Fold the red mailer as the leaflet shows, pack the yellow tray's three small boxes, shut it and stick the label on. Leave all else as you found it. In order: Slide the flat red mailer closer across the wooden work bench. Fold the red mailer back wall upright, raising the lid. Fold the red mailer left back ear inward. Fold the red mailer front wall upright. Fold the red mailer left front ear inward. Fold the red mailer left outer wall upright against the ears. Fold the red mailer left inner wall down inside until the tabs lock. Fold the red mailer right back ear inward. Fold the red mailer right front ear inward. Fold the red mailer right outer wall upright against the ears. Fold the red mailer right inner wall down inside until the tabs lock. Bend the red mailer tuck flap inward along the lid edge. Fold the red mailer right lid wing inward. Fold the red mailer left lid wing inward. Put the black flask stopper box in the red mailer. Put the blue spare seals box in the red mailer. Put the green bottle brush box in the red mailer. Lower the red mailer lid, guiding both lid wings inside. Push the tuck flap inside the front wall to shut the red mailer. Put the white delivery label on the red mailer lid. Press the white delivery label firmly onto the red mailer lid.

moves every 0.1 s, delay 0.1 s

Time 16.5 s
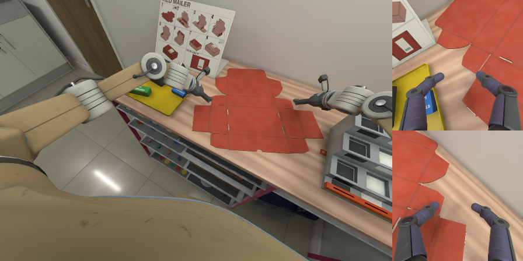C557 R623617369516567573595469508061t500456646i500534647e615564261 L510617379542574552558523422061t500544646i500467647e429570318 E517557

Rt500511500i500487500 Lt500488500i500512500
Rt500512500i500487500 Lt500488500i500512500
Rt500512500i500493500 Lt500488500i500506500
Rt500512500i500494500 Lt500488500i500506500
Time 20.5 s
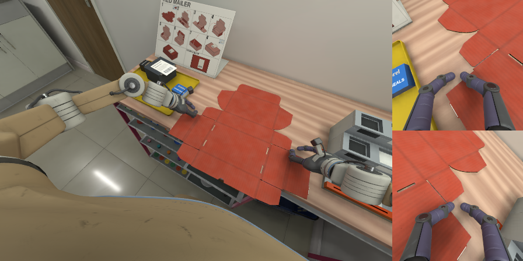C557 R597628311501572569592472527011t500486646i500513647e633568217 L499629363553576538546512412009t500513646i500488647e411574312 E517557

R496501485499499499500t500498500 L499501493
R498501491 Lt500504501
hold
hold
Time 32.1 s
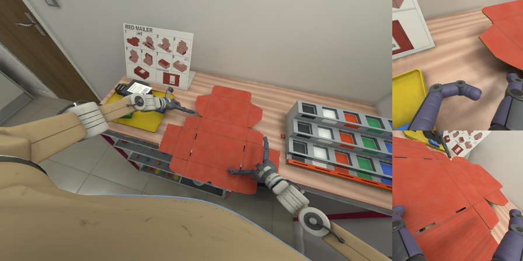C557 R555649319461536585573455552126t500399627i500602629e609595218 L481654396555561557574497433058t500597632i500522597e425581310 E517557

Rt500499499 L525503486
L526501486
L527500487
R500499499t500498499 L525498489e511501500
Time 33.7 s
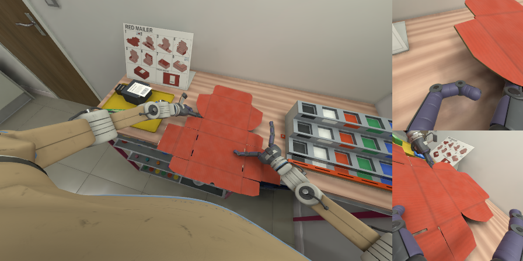C557 R564645338455516588576455547126t500399627i500602629e603596233 L497657389554561558574497433055t500594635i500522597e431585308 E517557

R501514499t500498499 Lt500508493
Lt500506493
Lt500503495
Rt500496498 Lt500499498
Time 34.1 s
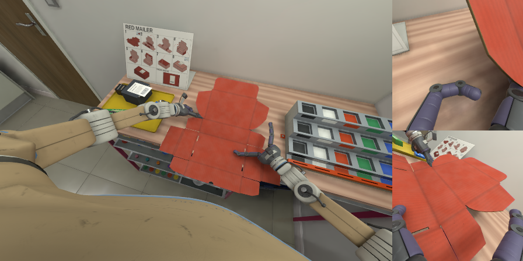C557 R564648339454517587577458548126t500400628i500602629e601596235 L497657389555561558574498433060t500599630i500522597e431585308 E517557

Rt500496497 Lt500497502
Lt500496505
R499507496t500495496 L502497498499500498500t500495507
R502507492503503494500 L507493498498504493500t500494506
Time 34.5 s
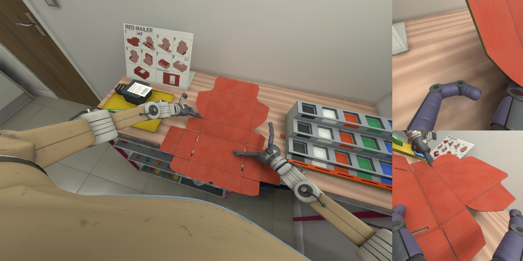C557 R564648339454517587577458548126t500400628i500602629e601596235 L497656389555561558574498432056t500595632i500522597e431585308 E517557

R505507489 L513488496498509488500t500499502
R505507490t500493495 L513482493498512486500t500506496
Rt500492493 L508479488499512487500t500514489
R503508493502501493500t500491492 L503476483502511489500t500515487
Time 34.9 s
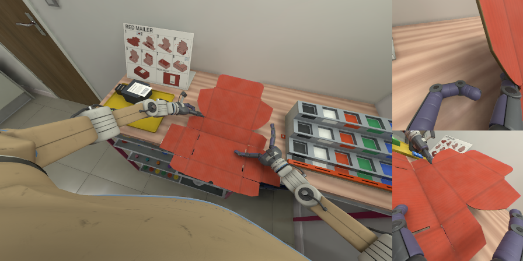C557 R565647337456516589578458546126t500402630i500602629e602597232 L502652387570552549563486424052t500591637i500522597e433583309 E517557

Rt500491491 L500475477505510491500t500509490
Rt500492492 L497479471508509494500t500504495
Rt500492492 L495483469510508496500t500500498
Rt500492492 L494489468513506498500
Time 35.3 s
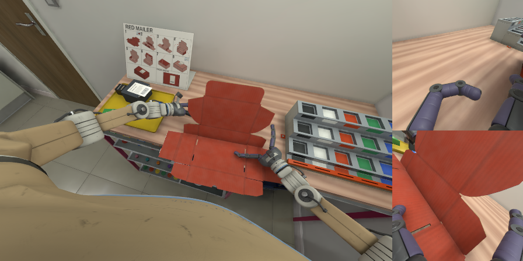C557 R565648337457516589578458546126t500400628i500602629e602597231 L502643377582539543551488415061t500600628i500522597e421585306 E517557

R502507498502499493500t500492492 L493494470514505500500t500499500
R499507501500495491500t500492492 L496498483507503500500t500498504
R495507504498490489500t500491491 L500500499499501499500t500495507
R494507506497487488500 L502502510495499499500t500492509
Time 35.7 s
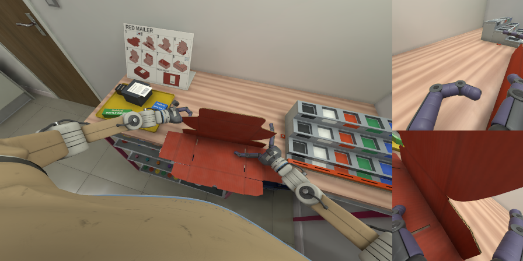C557 R565648338454517587577458548126t500400627i500602629e603596234 L500640369584533543546499411059t500598630i500522597e411588300 E517557

R493508507497486488500 L503502512494499500500
R492508506497486488500 L503501510494499500500t500498502
R493508504497487488500t500490491 L503499509494499499500t500507494
R497507501499491490500 L502499505t500515486
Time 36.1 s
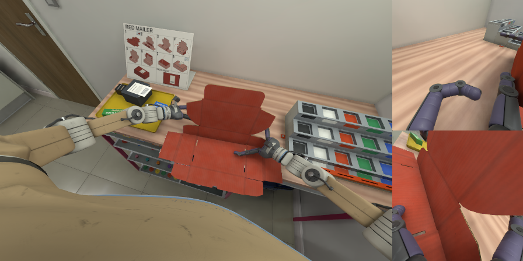C557 R560648342439529574561457567126t500400627i500602629e605590243 L501641374584536541547490412052t500590638i500522597e415586302 E517557

Rt500490490
R502507494 Lt500508492
Lt500501497
Lt500498500
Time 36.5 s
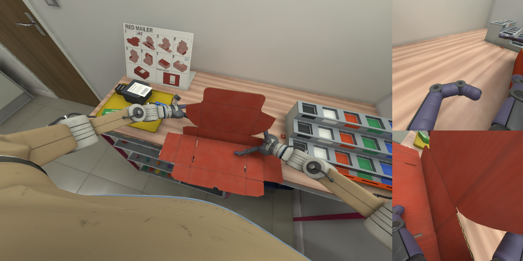C557 R559648343437533570556457571126t500399626i500602629e606588248 L502641374584536541548488413064t500602627i500522597e417586303 E517557

Lt500497500
Rt500505507i500494506 Lt500495504
Rt500513513i500483513 Lt500493507
Rt500514513i500471517 Lt500491510
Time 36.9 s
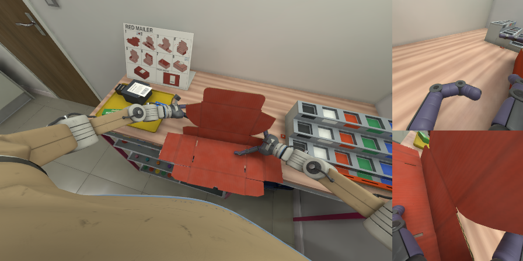C557 R559648343437533570556457571126t500399627i500602629e606588248 L502641375584536541548488413059t500598629i500522597e417586303 E517557

Rt500516513i500473514 Lt500491509
Rt500513509i500463513 Lt500497504
Rt500508505i500453508 Lt500506496
Rt500495495i500453504 Lt500515488
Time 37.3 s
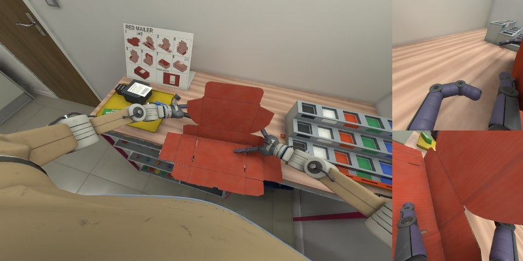C557 R559648342435534568555458572126t500408637i500565649e606587249 L502641375584536541548488413050t500588639i500522597e417586304 E517557

Rt500487488i500454497 Lt500515486
Rt500490490i500456489 Lt500510490
R502507497t500494492i500465486 Lt500504495
Rt500497495i500475485 Lt500499499
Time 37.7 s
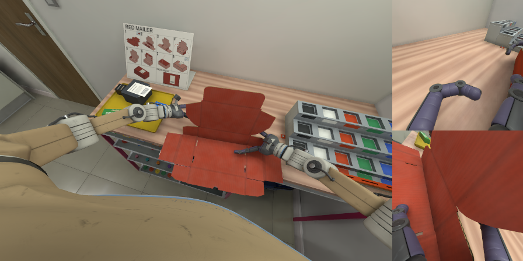C557 R559648343436533569555457571090t500402630i500509647e606587248 L502642375584536541548488413063t500602627i500522597e417586303 E517557

Rt500498497i500485486 Lt500498500
Rt500496497i500490487 Lt500496501
R502508496t500495498i500493487 Lt500494505
R502512496t500500503 Lt500493508
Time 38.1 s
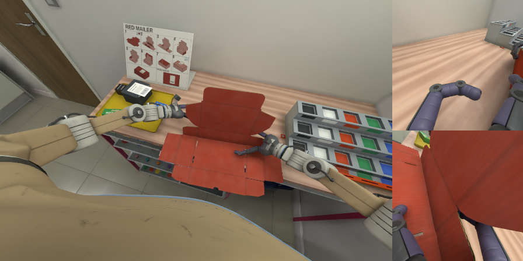C557 R559648343436533570556457571069t500402629i500488629e606587248 L502641375584536541548488413059t500598629i500522597e417586304 E517557

R502516495t500505507i500497492 Lt500490510
R501517494t500509509i500495490 Lt500499502
Rt500511509i500493487 Lt500504497
Rt500510507i500491486 Lt500507495
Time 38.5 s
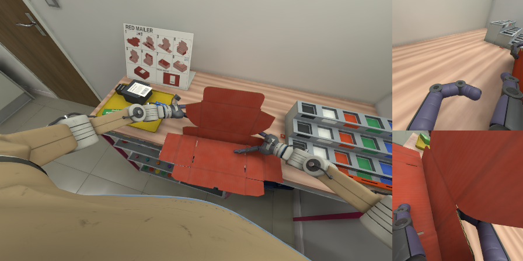C557 R559649343435533568556460573065t500405634i500487623e604587250 L501641375584536541548488413052t500591636i500522597e417586304 E517557

Rt500505503i500491488 Lt500504496
R501514496508502492500t500498497i500490492 Lt500502498
hold
hold
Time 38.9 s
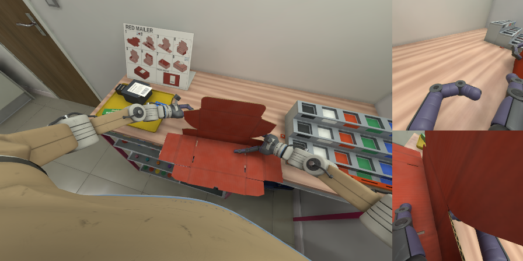C557 R559649343434534567555461574060t500405634i500482617e604587251 L502641375584536541548488413058t500597632i500522597e418586304 E517557

hold
R501515494 L479499498499496501500t500485510i500487525
R501514494 L458500497498493501500t500465515i500445549e466497487
R501514494 L448500492499493502500e458494483
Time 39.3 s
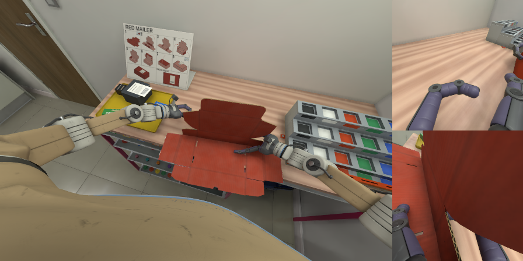C557 R559649343435533568556461573059t500404632i500479616e604587251 L496642375582537544551488415055t500590636i500519609e415586303 E517557

L454497485500495503500
L473492470501500506500t500491501
L493488456502505508500
L504489450503508509500t500496499
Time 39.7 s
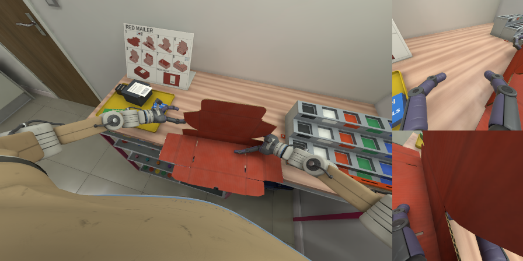C557 R560649343435534568556461573059t500404632i500479616e605587251 L481640366577543547555492417076t500561647i500469646e398583295 E517557

L507496452503509509500t500488499
L510515466503508505500t500482500
L515531482502506500500t500482500
L522527490501503498500t500487500
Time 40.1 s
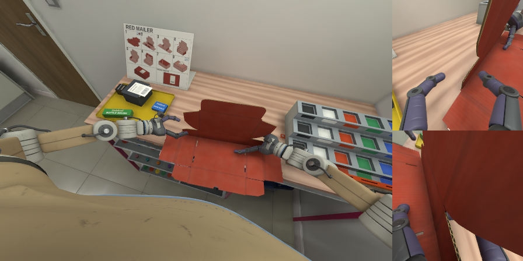C557 R560649344435534568556461573058t500404632i500479616e604587251 L484643350578548540546500411063t500547646i500467646e390581290 E517557

L527515489t500490500e519514501
L520505482t500494499i500512498
L509500476t500496500i500499500
L504499469i500498500
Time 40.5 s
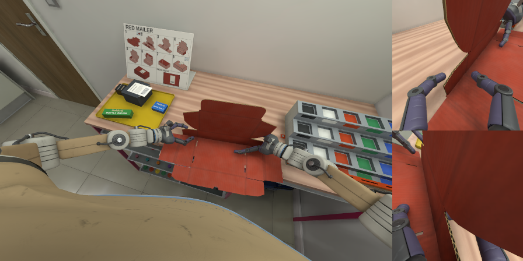C557 R559649343435534568556461573058t500404632i500479616e604587251 L492649344579547539545500410046t500535646i500472646e397587289 E517557

L504498467i500494501
L510498468i500497500
L517498471i500501500
L526498475i500509500
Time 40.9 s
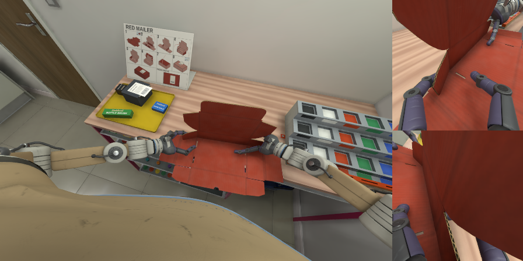C557 R560649343435534568556461573058t500403632i500479616e605587251 L495649332579547540545500411062t500534646i500456647e395589283 E517557

L532498480i500515500
L535498490i500516499
L534499499i500514499
L530499506i500513498
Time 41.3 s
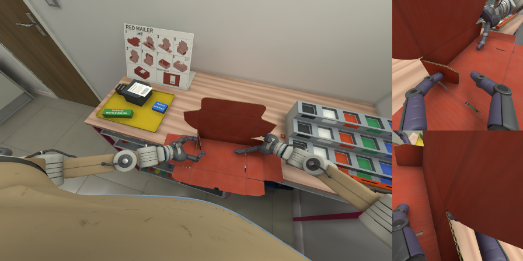C557 R560649344435534568556461573060t500403632i500479617e604587251 L507649326579547540545500411052t500534646i500465647e401594280 E517557

L523500509e520505511
L518499511i500503499
L514499511i500499500
L508499507i500497501
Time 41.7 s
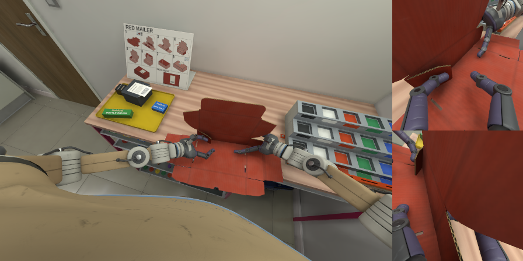C557 R559649343435534568556461573059t500403632i500479617e604587251 L516649330579547539545500411042t500534646i500475645e410597284 E517557

Li500496501
L500499500i500495501
Li500494501
L498499498i500493501
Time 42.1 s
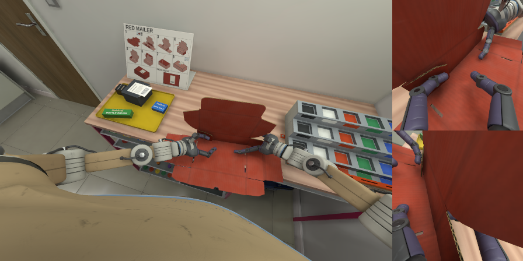C557 R559649344435534568556461573060t500403632i500480617e604587251 L517649331579547539545500411044t500534646i500473646e412597285 E517557

R501514494 L486497483501497501500i500492501
R501513494 L472495467501495502500i500493501
L458494467502496504500
L450495478504498507500i500499500
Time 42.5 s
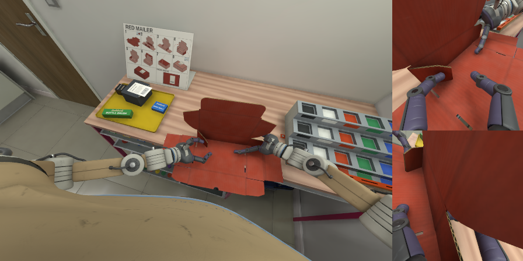C557 R559649343435534568556461573060t500403632i500479617e604587251 L511648324577548542548501412051t500534646i500467647e406597279 E517557

R501513495 L447497486505500510500i500501500e460477491
R501512495 L446498489506500510500i500502500e462473494
L446498490506500510500
L445498489506500510500
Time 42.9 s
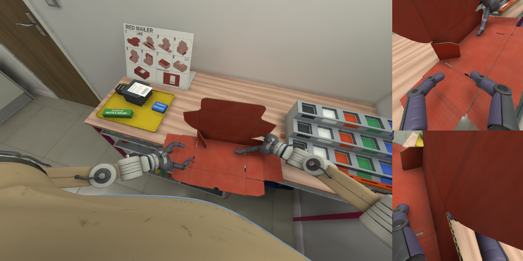C557 R559649343435534568556460573060t500403632i500479617e604587251 L490647318570554547548513413052t500534646i500466647e389588274 E517557

R501511494 L446498489505500511500
L449500490505500510500
L463508493504500507500
R501511495 L479518495503500504500
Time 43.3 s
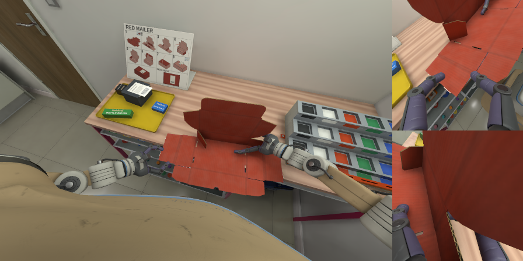C557 R560648343435534568556460573060t500403632i500480617e605587250 L464647313561561551544527415050t500534646i500467647e377575271 E517557

L493522499
R501510495 L500520502
L502512507
L503504510
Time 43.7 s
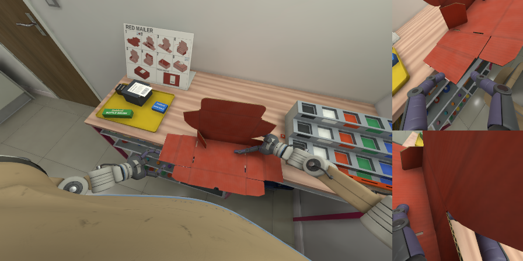C557 R560648343435534568556460572060t500403632i500480617e605587250 L461656313560561552544530415050t500534646i500467647e377577269 E517557

R502510494506502493500 L502499511499501501500
R503510493506503493500 L501499511499502501500
R503510493506504493500 L500499510500503500500
R503510493506504493500 L499498510501503500500
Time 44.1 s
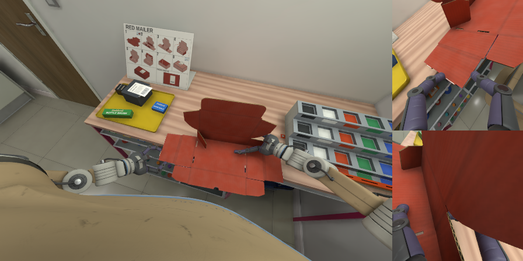C557 R560648343437534570557459571060t500403632i500480618e605587249 L462657318560562551542529414051t500535646i500467647e378577271 E517557

R503510493506504494500 L500498510500503500500t500498500
R503510492506504494500 L500499511500503500500
R503510492506504493500 L500499510500503500500t500497499
R502510492506504493500 L500498510500503500500
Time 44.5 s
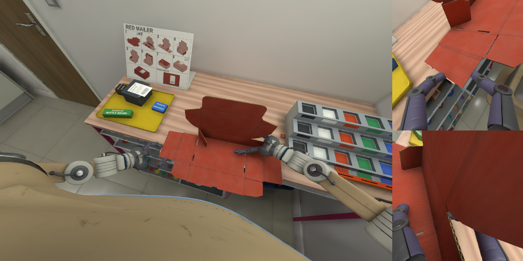C557 R561648342440534573560459568060t500403632i500480618e606588246 L461657322563562548538529412051t500535646i500467647e378576274 E517557

R502510493505504493500 L501499510500503500500t500497499
R502510493505504493500i500506506 L501499510500503500500
Rt500502501i500511510 L500499505
Rt500503502i500516513 L500498502
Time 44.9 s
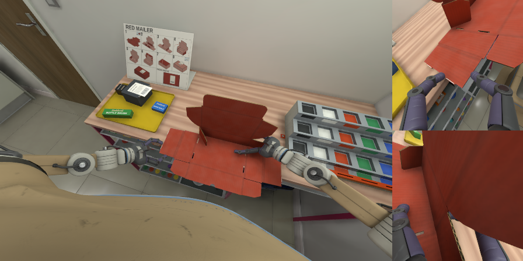C557 R562648342444534575563459566060t500404632i500481619e607589243 L462657326565562545535529411051t500534646i500467647e379575277 E517557

Rt500503502i500513510
Rt500503502i500504503
Rt500504502i500495496
Lt500497500
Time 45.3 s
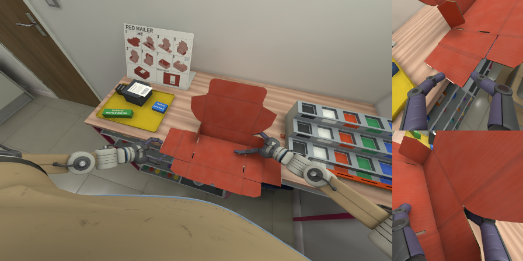C557 R562648341444534576563459566075t500406633i500498633e607590243 L462656327565562545534529411050t500534646i500467647e379575278 E517557

L501500500
Lt500498501
hold
hold
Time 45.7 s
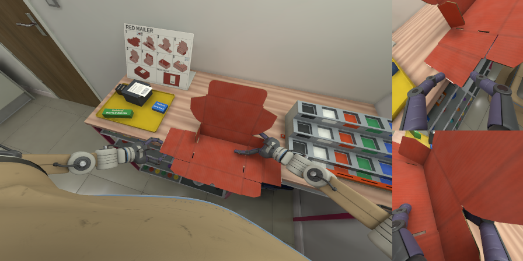C557 R562648341444534576563458565072t500407633i500495631e607590243 L462657327565562545534529411049t500533646i500467647e379575278 E517557

R502512497
R502515497
R502516497 Lt500499499
L501500501
hold
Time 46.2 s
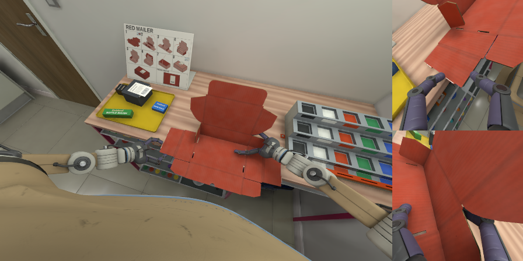C557 R562649342443533575563460566071t500407633i500495631e607590244 L462657327565562545534529411049t500533647i500467647e379575278 E517557

R502514497
hold
R502514497 L499498493499499496500
L495496480496498490500t500499500
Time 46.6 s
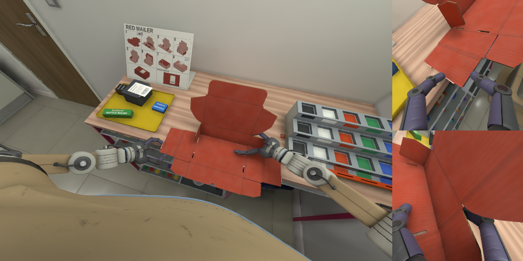C557 R562649342443534575564461566070t500407633i500494630e607590244 L462657327565561545535529411050t500533646i500467647e379575278 E517557

L493496470494497485500
L492496466493496483500t500501500
L494496466493496483500e495499485
L496496464494496483500
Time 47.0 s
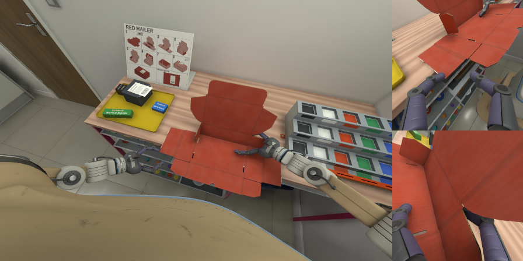C557 R562649342443534575564461566070t500407633i500494630e607590244 L459655315575550543543513411049t500533646i500467647e376574272 E517557

L506498463495497487500
L521501461497499493500
L533503461499500497500
L538504461
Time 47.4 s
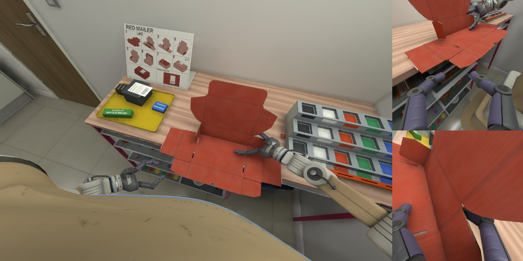C557 R562649342443534575563461566070t500407634i500494630e607590244 L464654299581541543547500412050t500533646i500467647e377577265 E517557

L541507466
L545511474
L547515482
L546515488e534527492
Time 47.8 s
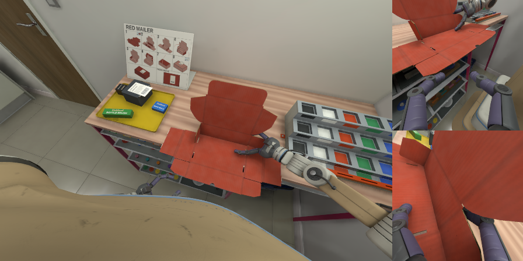C557 R562649342443534575564460566070t500407634i500494630e607590244 L481658286581540543547500412050t500533646i500467647e385587256 E517557

L541512496
L532507505
L527500509499499501500
L525492508499498502500
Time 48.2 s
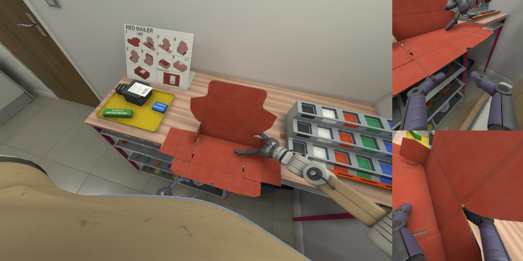C557 R561649342443534575564461566070t500407634i500494630e606590244 L497663285581540544548500412050t500533646i500467647e398597254 E517557

L526485504498498503500
L526481502498498504500i500500499
L527479502498499505500
L527478502497500505500
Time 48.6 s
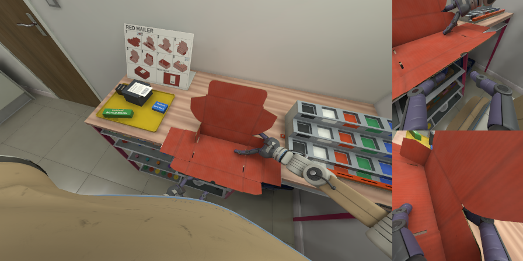C557 R562649342443534575564460566070t500408634i500494630e607590244 L506659286578544545550500414049t500533646i500467647e403599253 E517557

L528479503497501506500i500499500
L529481505497501506500
L529482508498501505500e525509506
L529483509498500505500e527509507
